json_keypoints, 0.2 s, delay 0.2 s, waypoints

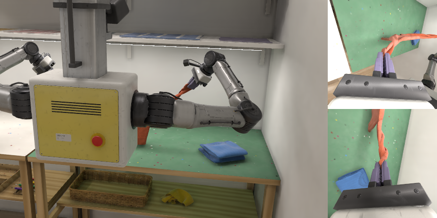R 545 -308 1116, 28 57 -77, 79 32 53, 3. L 546 379 1116, 28 -58 -77, -20 -82 54, 4. Base. Camera -984 -388 1456, 95 13 -29, 14 -99 3
{"right": {"points": [511.2, -376.7, 1208.6, 535.8, -311.4, 1110.3, 554.1, -304.0, 1122.5]}, "left": {"points": [512.9, 448.4, 1208.3, 543.8, 369.6, 1122.4, 548.7, 389.1, 1109.6]}, "base": [0.0, 0.0, 0.000]}

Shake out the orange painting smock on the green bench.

{"right": {"points": [520.3, -379.6, 1202.1, 549.9, -317.1, 1103.5, 557.6, -303.7, 1116.3]}, "left": {"points": [523.3, 456.1, 1203.0, 553.4, 376.5, 1117.5, 558.9, 397.6, 1103.6]}, "base": [0.0, -0.1, 0.000]}
